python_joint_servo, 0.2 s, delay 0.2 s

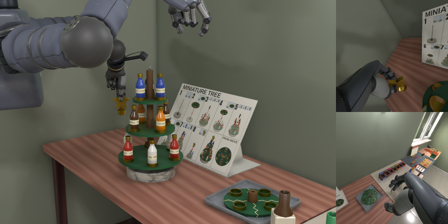R joints 106 73 -64 120 -104 103 -85, 476 -337 1334, 31 29 -90, 69 -72 0, 43, tips 14 18 124, 24 75 125, 6 76 125, -10 40 66, -22 39 60. L joints 93 42 -104 122 70 -112 154, 441 235 1038, 0 0 -100, -25 -97 0, 7, tips 15 -33 124, 24 -55 125, 6 -55 125, -10 -43 56, -22 -42 51. Torso joints 788. Base. Camera 34 -1324 1409, 35 90 -26, 93 -36 0
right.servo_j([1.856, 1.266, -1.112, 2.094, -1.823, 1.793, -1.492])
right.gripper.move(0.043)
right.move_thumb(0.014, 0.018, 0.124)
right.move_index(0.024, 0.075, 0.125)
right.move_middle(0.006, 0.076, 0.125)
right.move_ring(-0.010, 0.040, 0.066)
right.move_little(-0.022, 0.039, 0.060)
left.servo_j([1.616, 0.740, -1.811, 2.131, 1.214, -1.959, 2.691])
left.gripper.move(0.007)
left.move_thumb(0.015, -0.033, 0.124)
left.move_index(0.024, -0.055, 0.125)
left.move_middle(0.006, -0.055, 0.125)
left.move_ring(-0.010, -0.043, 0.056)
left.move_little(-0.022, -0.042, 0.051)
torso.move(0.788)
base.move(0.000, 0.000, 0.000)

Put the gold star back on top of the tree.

right.servo_j([1.857, 1.264, -1.114, 2.094, -1.823, 1.795, -1.490])
right.move_thumb(0.015, 0.018, 0.124)
right.move_ring(-0.010, 0.040, 0.065)
left.servo_j([1.999, 0.649, -1.899, 2.184, 1.340, -1.764, 2.296])
left.gripper.move(0.000)
left.move_thumb(0.016, -0.047, 0.120)
left.move_index(0.022, -0.047, 0.122)
left.move_middle(0.005, -0.049, 0.122)
